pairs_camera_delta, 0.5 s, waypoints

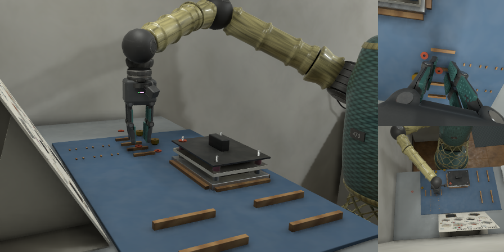R -132 21 1067, -3 97 25, -95 5 -30, 27. Base. Camera 342, 3 -97 -24

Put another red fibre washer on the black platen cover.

position x=-1 y=+22 z=+7 rotation rx=-0.1 ry=-0.1 rz=+0.1 | base forward=+0 left=+0 turn_left=+0.0
